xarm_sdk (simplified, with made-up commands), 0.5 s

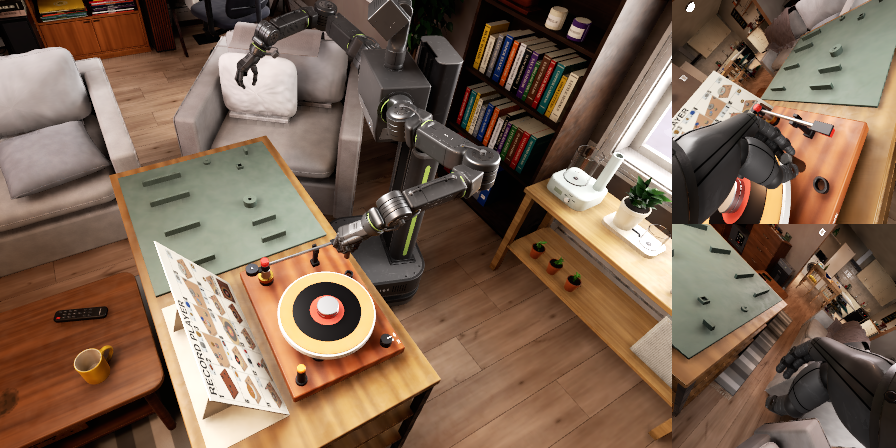R 522 -283 181, 0 0 -100, 94 34 0, 31, tips 13 18 105, 20 61 105, 6 61 106, -8 34 56, -18 32 50. L 315 567 154, 0 0 -100, -98 22 0, 9, tips 13 -27 104, 20 -49 105, 5 -49 104, -8 -36 47, -18 -35 43. Base. Camera 556 1308 1067, -18 -66 -73, -98 20 6
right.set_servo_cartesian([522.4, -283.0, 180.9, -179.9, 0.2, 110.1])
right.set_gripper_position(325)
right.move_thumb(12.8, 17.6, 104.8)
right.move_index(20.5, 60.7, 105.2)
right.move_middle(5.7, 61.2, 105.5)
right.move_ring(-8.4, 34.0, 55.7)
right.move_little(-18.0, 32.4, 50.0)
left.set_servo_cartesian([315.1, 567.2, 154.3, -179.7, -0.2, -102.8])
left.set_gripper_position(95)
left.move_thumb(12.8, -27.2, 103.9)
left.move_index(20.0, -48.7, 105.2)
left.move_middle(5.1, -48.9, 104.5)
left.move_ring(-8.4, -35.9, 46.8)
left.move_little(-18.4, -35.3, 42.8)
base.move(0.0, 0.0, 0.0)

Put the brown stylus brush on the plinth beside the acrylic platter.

right.set_servo_cartesian([522.5, -282.8, 180.9, -179.9, 0.2, 110.1])
right.set_gripper_position(323)
right.move_thumb(12.9, 17.6, 104.9)
right.move_middle(5.8, 61.2, 105.6)
right.move_little(-17.7, 32.6, 49.4)
left.set_servo_cartesian([305.6, 578.1, 96.0, -179.9, -0.1, -102.8])
left.set_gripper_position(0)
left.move_thumb(14.7, -38.0, 100.2)
left.move_index(18.7, -42.1, 102.7)
left.move_middle(5.0, -45.4, 102.9)
left.move_ring(-8.6, -35.6, 46.9)
left.move_little(-18.1, -35.4, 42.9)
base.move(0.0, -0.1, 0.0)
